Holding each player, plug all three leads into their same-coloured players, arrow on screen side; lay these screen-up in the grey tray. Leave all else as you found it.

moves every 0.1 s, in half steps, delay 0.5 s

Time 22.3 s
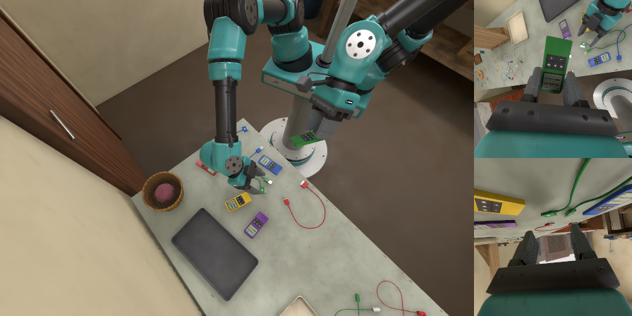C564 R514690316568571479529500596058 L546623324471578445477550583038

R496512493501472502500
R497508495501480502500
R498504497500490500500
R499502498500496500500
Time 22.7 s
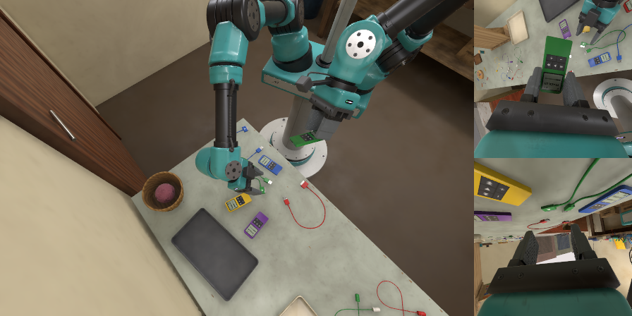C564 R514688315570571492511500599058 L546623324471578445477550583038

hold
hold
hold
hold
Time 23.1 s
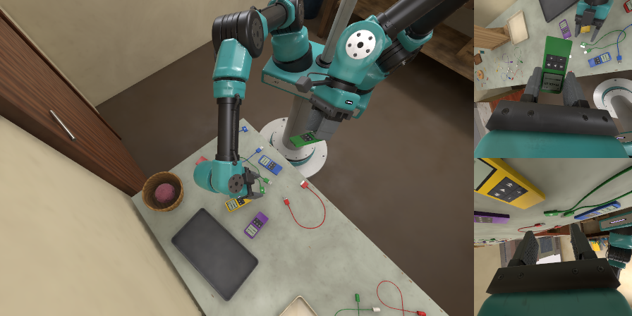C564 R513691314570571507491500600058 L546623324471578445477550583038

R518508503500500500478
R538516506
R544522504
R537524504
R525522504
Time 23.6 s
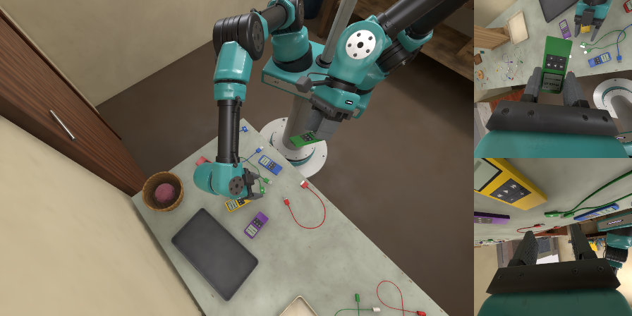C564 R513691313570571508489500599058 L546623324471578445477550583038

R513520502
R503518501
R500516500
R500512500
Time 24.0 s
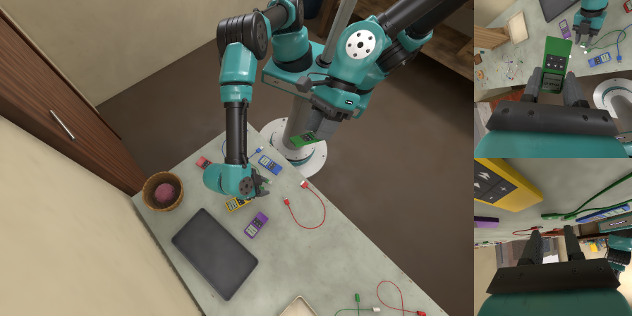C564 R520695314570571508489500599036 L546623324471578445477550583038

hold
hold
R496502500499500498496
R493500500
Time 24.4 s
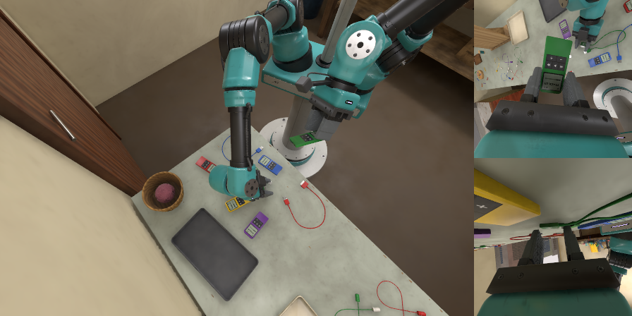C564 R522699315570571508489500599036 L546623324471578445477550583038

hold
R497500499
R500500500501500502483
hold
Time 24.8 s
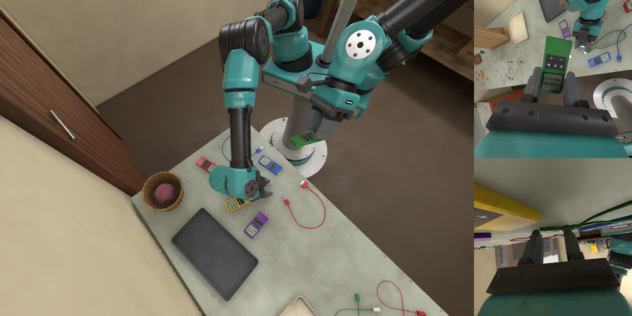C564 R522700315570571508489500599035 L546623324471578445477550583038

hold
hold
hold
hold
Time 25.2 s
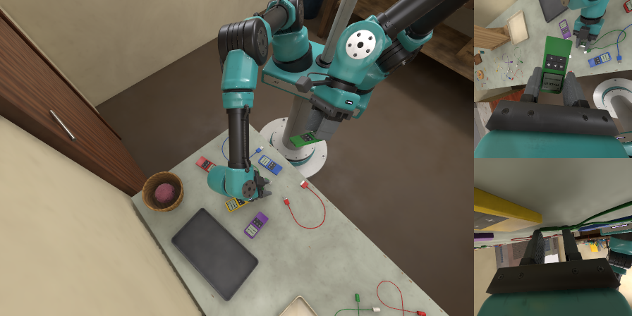C564 R521700315570571508489500599027 L546623324471578445477550583038

R500472500
R500440500497498499500
R498412501492496498500
R498398504486496496500
R496388505482494497500
R495388507479494496500
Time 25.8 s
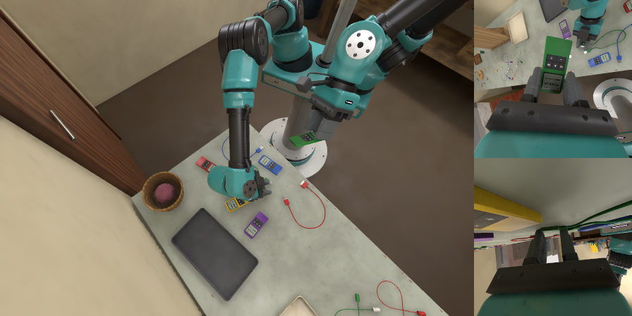C564 R522699315570571508489500599025 L546623324471578445477550583038

R493388508479494496500
R490388510481494495500
R485392513481494495500
R475392517481494495500 L496500500
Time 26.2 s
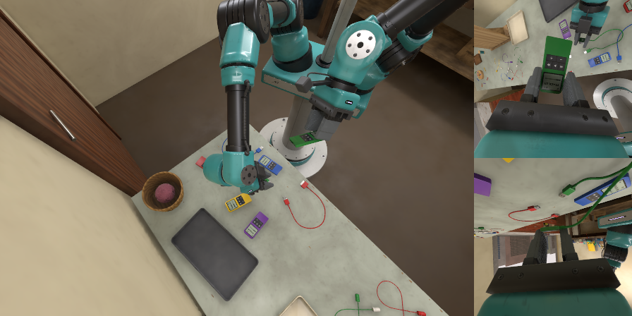C564 R521679315571570504487508599025 L546623324471578445477550583038

R464398521481494495500 L475500493
R456400523481492495500 L456500488
R454404524481494495500 L459500489
R464406518479494496500 L473500493
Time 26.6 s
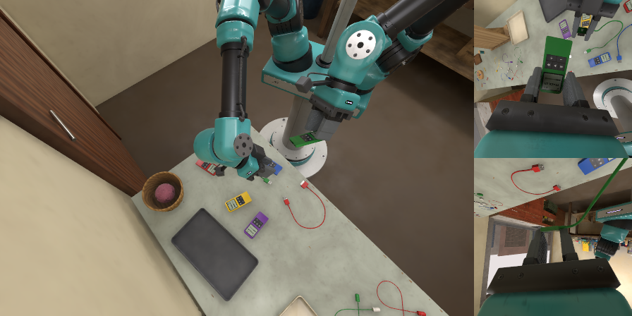C564 R519655317573568496483523596025 L546623324471578445477550583038

R509432495482494497500 L489498497
R551462473485494497500
R556486477
R532496495
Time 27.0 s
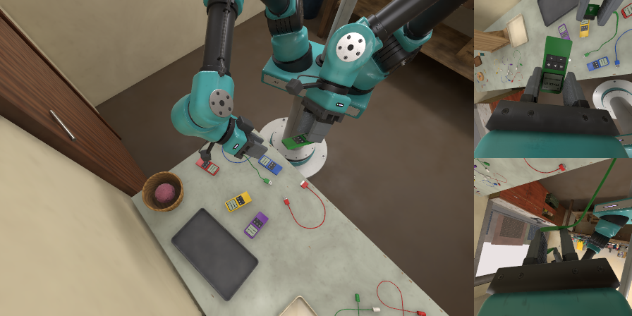C564 R511633322576565490479538590025 L539623322471578445477550583038

R514500504499500498500
R504500502
L500500500
hold
